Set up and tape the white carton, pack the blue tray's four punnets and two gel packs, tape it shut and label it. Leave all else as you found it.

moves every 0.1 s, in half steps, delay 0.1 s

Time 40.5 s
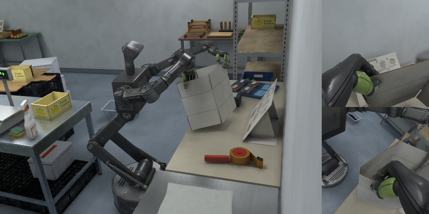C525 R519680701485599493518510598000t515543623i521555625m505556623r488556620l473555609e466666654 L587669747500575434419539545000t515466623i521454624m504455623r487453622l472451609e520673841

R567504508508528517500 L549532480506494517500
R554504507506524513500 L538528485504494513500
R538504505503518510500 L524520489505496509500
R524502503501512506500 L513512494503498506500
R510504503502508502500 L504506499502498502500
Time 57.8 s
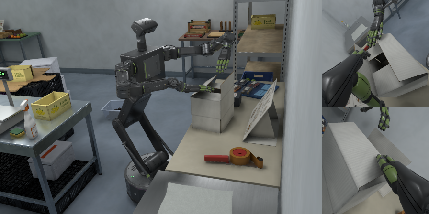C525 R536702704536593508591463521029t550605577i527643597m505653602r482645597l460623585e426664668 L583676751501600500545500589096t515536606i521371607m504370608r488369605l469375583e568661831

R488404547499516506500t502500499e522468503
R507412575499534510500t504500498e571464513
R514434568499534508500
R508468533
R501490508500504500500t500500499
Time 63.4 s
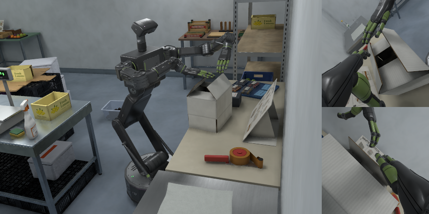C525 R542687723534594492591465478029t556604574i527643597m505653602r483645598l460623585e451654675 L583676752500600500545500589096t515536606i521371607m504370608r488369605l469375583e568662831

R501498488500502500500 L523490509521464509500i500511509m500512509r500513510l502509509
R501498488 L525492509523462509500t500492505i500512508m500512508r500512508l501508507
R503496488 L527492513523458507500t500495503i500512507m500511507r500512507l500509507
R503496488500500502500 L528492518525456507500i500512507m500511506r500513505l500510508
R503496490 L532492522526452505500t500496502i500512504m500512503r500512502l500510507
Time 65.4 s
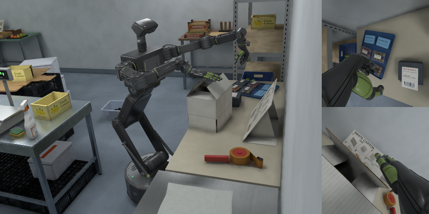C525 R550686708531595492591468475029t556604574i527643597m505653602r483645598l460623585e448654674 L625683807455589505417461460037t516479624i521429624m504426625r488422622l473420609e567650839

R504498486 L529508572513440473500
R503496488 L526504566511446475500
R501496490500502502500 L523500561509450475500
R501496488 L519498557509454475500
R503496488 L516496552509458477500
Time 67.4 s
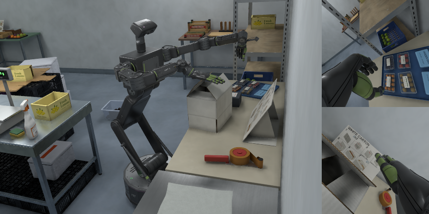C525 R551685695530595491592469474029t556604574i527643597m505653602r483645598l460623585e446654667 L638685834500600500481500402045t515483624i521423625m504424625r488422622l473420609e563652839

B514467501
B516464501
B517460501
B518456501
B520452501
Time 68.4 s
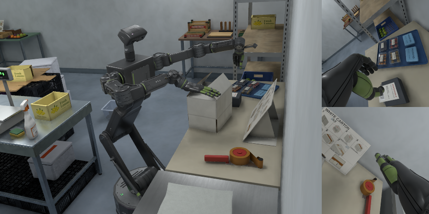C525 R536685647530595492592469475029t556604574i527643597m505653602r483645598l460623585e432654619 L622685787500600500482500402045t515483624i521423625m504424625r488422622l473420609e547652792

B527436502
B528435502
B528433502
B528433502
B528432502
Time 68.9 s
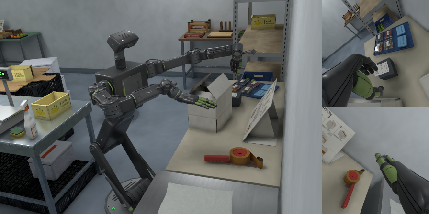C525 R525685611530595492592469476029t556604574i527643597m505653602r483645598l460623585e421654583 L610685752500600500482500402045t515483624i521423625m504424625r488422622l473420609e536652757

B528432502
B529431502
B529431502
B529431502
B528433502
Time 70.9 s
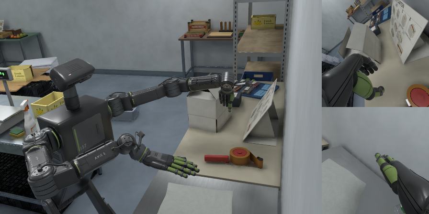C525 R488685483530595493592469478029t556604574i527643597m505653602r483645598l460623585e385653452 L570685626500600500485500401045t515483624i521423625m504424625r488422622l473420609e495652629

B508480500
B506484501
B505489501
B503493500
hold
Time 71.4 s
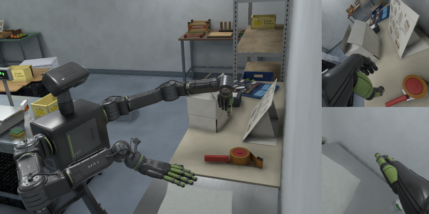C525 R485685473530595493593469478029t556604574i527643597m505653602r483645598l460623585e382653441 L567685616500600500485500401045t515483624i521423625m504424625r488422622l473420609e492652619

hold
L496502501
L501528494499506496500
L504560486499510494500
L497588488499512494500
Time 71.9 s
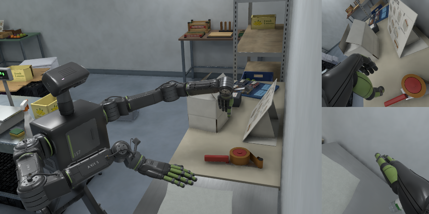C525 R485685472530595493593469478029t556604574i527643597m505653602r483645598l460623585e382653441 L567688615501600500483500401045t515483624i521423625m504424625r488422622l473420609e492653619

L487604490499510496500
L477610491498502500500
L469606488500496502500e495534509
L468590482501494504500
L472568480501492506500
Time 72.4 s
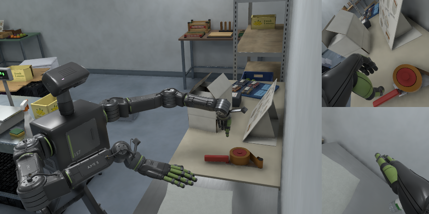C525 R485685472530595493593469478029t556604574i527643597m505653602r483645598l460623585e382654440 L564716611503600499479500402045t515483624i521423625m504424625r488422622l473420609e490664626

L481536488
L492510497
hold
hold
hold
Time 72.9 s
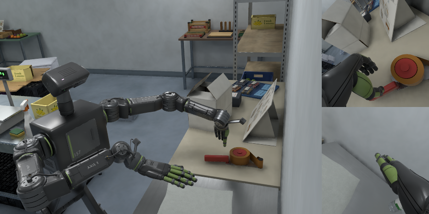C525 R485685472530595493593469478029t556604574i527643597m505653602r483645598l460623585e382654440 L561726609500600500482500402045t515483624i521423625m504424625r488422622l473420609e490668624

hold
L497496496
L495494495
L495494495
hold
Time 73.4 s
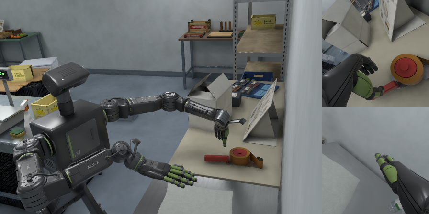C525 R485685472530595493593469478029t556604574i527643597m505653602r483645598l460623585e382654440 L560726608500600500482500402045t515483624i521423625m504424625r488422622l473420609e490668624

hold
L496502500t500499500m500501500r500501500l500501500
L492524497500504500500t500496500i500504500m500504500r500505500l500505500
L487550494500510500500
L485558494500510500500i500504500l500503500
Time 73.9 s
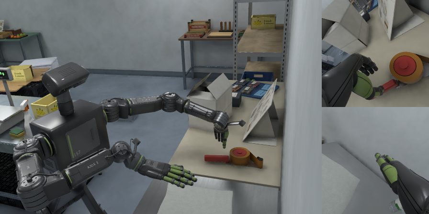C525 R485685472530595493593469478029t556604574i527643597m505653602r483645598l460623585e382654440 L560730608500600500480500402041t515481624i521425625m504426625r488425622l472423609e490669624

L487556494500508500500t500493499i500502500
L493550495t500501500i500499500
L496546498t500494499i500503500m500502500
L498544498t500502500i500501500m500500501
L500540498
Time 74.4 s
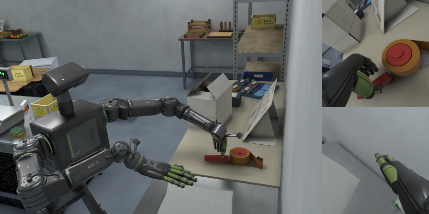C525 R485685472530595493593469478029t556604574i527643597m505653602r483645598l460623585e382654440 L558745607500600500475500403033t515476624i521428625m504428625r488427622l472425609e490675623

L502534498m500499500e505512476
L504530500
L502516498
hold
hold
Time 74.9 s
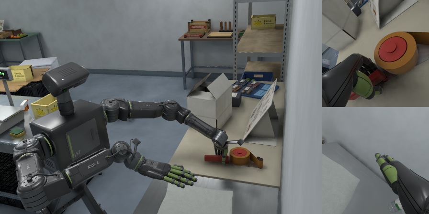C525 R485685472530595493593469478029t556604574i527643597m505653602r483645598l460623585e382654440 L559754606500600500475500403036t515478624i521428625m504427625r488427622l472425609e490678619

hold
Lt500496500i500504500m500505500r500505500l500505500
L498496500
Li500504500m500505500r500505500l500505500
Lt500497500i500504500m500505500r500505500l500505500
Li500504500m500505500r500505500l500505500
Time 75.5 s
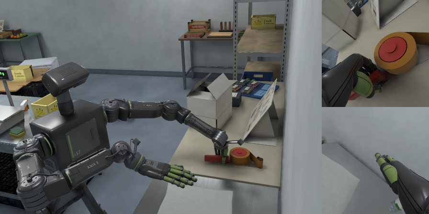C525 R485685472530595493593469478029t556604574i527643597m505653602r483645598l460623585e382654440 L559754606500600500475500403027t515475624i521433625m504433625r488433622l472430609e490678619

Lt500497500i500504500m500505500r500505500l500505500
Lt500497500i500504500m500505500r500505500l500505500
Lt500497500i500504500m500503500r500505500l500505500
Lt500501500i501500500m500501500r500504500l500504500
Lt501485496i500507498m500504498r500502499
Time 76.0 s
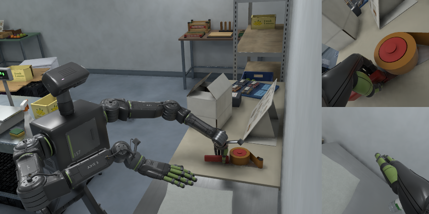C525 R485685472530595493593469478029t556604574i527643597m505653602r483645598l460623585e382654440 L559753606500600500475500403020t515473624i521437625m504438626r488440622l472439609e490678619

Lt503470488i499514494m500508496r500504498
Lt505460481i499520492m501511495r500506498
L498494500t504462482
L498478500t504462482i499521492m501512495r501506498l500502500
L498460500r501507497
L496446501i499522491
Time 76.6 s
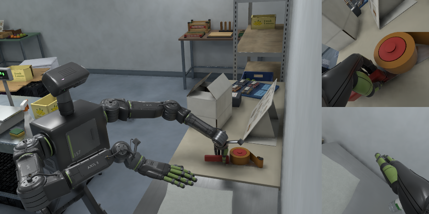C525 R485685472530595493593469478029t556604574i527643597m505653602r483645598l460623585e382654440 L559752606500600500475500403016t516469623i520438625m505439625r487440622l472440609e490678619

L496436503m500513494r501506498
L498418500t502465483i502525489r501504499
L498408500
L496398498
R498498500 L496388500t499465482e499460512
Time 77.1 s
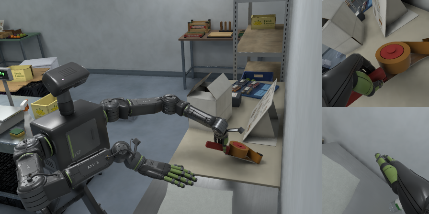C525 R485685472530595493593469478029t556604574i527643597m505653602r483645598l460623585e382654440 L559734606500600499475499403014t519468623i516437625m503440625r488444621l472442609e490671624

L498374500e501454504
L496370498500504498500e502458500
R496496501 L492404481496516498500t498465483i505526489e497468506
L490446467492530497500
L487464460490540499500
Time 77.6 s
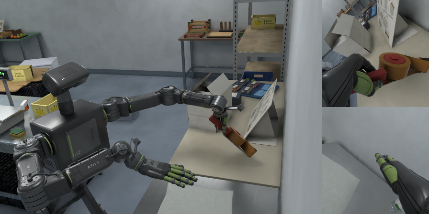C525 R485685472530595493593469478029t556604574i527643597m505653602r483645598l460623585e382653441 L559705605500600498470498405014t519468623i515437625m503440625r488445620l472442609e489660627

L487462456488544499500t497465482i505526488
L486458450486548496500
L485452444486552496500t496465482i505527488
L483448440484558496500
L482446435482562498500
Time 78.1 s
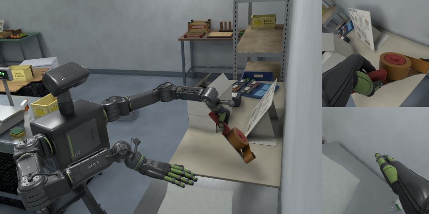C525 R485685472530595493593469478029t556604574i527643597m505653602r483645598l460623585e382653441 L556695591498599488433489427014t518468623i516437625m503440625r488445620l472442609e487658633

L482440429480568498500t496465482r499500500
L483438427478570497500
R498498502 L481438423478572497500e500488496
L481436421478574497500t495464482m501511496e506486485
L481436421476574497500e511488473
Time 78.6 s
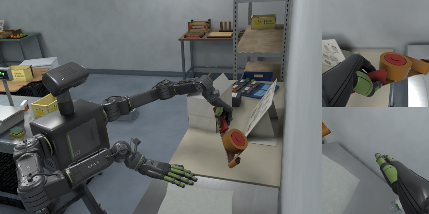C525 R485685472530595493593469478029t556604574i527643597m505653602r483645598l460623585e382653441 L552680572486596476403482484015t517468623i516437625m503440625r487444621l472442609e486656634

L483438421476574497500i504527488r501503499
L483438425478570497500
L482442429480566498500
L484448436480560498500i502524489
L485452440482554498500
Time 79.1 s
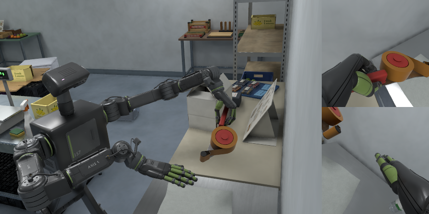C525 R485685472530595493593469478029t556604574i527643597m505653602r483645598l460623585e382654441 L547665551470592473415487551015t514469624i519438625m503440625r488445621l472442609e491652622

R498496502 L486456446484550498500
L486458452486546498500i504525489m502511496
L487462456486540500500
L489466460488536501500i503524490
L489478476492522499500i499519492m500510496
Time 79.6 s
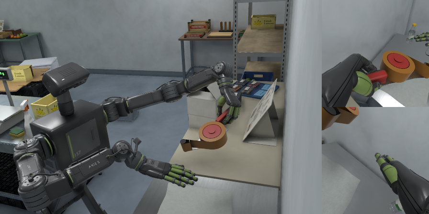C525 R486685473530595493593469478029t556604574i527643597m505653602r483645598l460623585e383653441 L545654537460589478447497584016t513470624i521439625m504440625r488445621l472442609e493645600

hold
Lt502461481i503521490
Li501520491
Li499517493
Lt504460481i496513495
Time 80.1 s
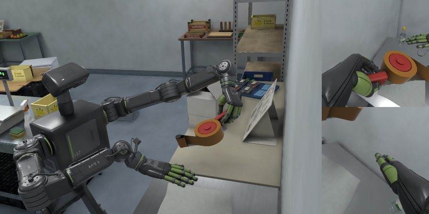C525 R486685473530595493593469478029t556604574i527643597m505653602r483645598l460623585e383653441 L544652534458589479455500589016t510471624i524442624m504440625r488445621l472442609e492642593

L492496497498500502500i498516493
R494498497
hold
R496498500 Lt506460481i499518492
hold
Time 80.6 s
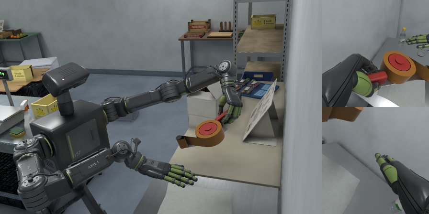C525 R485685472530595493593469478029t556604574i527643597m505653602r483645598l460623585e382653441 L544652533458588479455500589016t511471624i521440625m504440625r488445621l472442609e492642593

hold
hold
B499502500
Lt506461481i499519492 B497505500
B495510500
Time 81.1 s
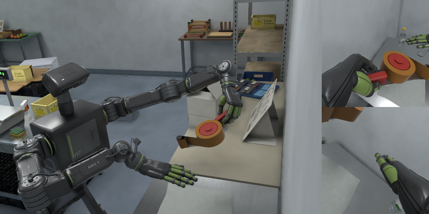C525 R486685472530595493593469478029t556604574i527643597m505653602r483645598l460623585e382653441 L544652533458588479455500589016t512470624i521439625m504440625r488445621l472442609e492642593

B493514499
B491518499
Lt507461481r500502499 B489522500
B487525500
B486529499
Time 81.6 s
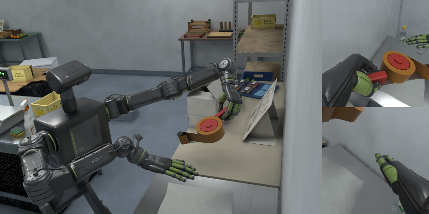C525 R487685481530595493592469478029t556604574i527643597m505653602r483645598l460623585e384653450 L546652542458588479455500589016t513470624i522439625m504440625r488445621l472442609e494642602

B484532499
B482536499
B480539499
B479543499
B478545499
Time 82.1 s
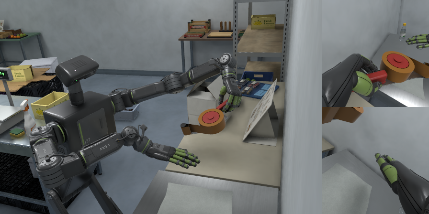C525 R491685501530595493592469478029t556604574i527643597m505653602r483645598l460623585e388653470 L550652561458588479456500590016t514470624i522438625m504440625r487445621l472442609e499642622

B476548498
B475551498
B474553499
B472555499
B471558498
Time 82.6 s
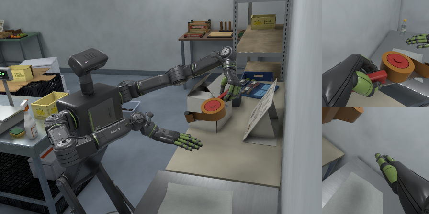C525 R497685529530595493592469477029t556604574i527643597m505653602r483645598l460623585e394653499 L556652590458588479456500590016t514470624i522438625m504440625r487445621l472442609e505642650

B471560498
Lt507461481i498521491 B470560498
B469562499
B469563498
Lt505463481i500524490 B468564498
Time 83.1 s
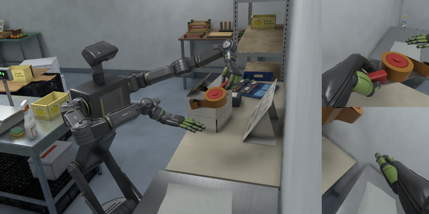C525 R505685565530595492592469477029t556604574i527643597m505653602r483645598l460623585e401653535 L564652625458588480457500590016t516469624i520437625m504440625r487446621l472442609e513642685

B468564498
B468565499
B468565498
B467565498
B467565498
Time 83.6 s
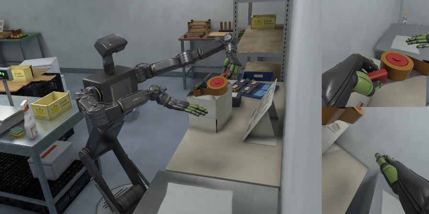C525 R513685602530595492592469476029t556604574i527643597m505653602r483645598l460623585e409653573 L573652662458588480457500590016t518469624i524436626m504440625r487446620l472442609e523642722

Lt502463481i496524490 B468565498
B469563498
B469561499
B470561499
B471559498
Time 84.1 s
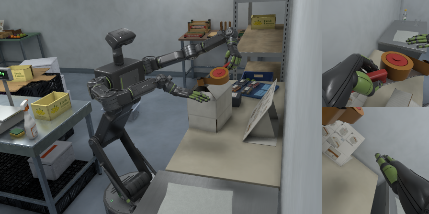C525 R521685640530595492592469475029t556604574i527643597m505653602r483645598l460623585e417653611 L582652699457588480458500591016t518468624i523436626m504440625r487446620l472442609e532642759

B471558498
B472556498
B474553499
Lt501464482 B474551499
B475549499
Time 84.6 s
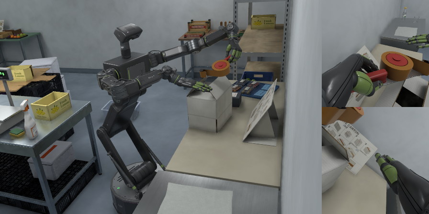C525 R529685673530595492592469475029t556604574i527643597m505653602r483645598l460623585e425654645 L590652732457588480458500591016t518468624i523436626m504440625r487446620l472442609e540642792

B477546498
B479542499
B481540499
B482537499
B484533499
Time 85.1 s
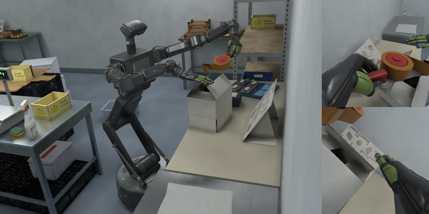C525 R535685699530595491592469474029t556604574i527643597m505653602r483645598l460623585e431654671 L596652758457588481459500591016t517469624i523436626m504440625r487446620l472442609e547642818

B485530499
Li496525489 B487526499
B489522499
B491518500
Lt500465482i505527488m502511495r501502499 B492515500
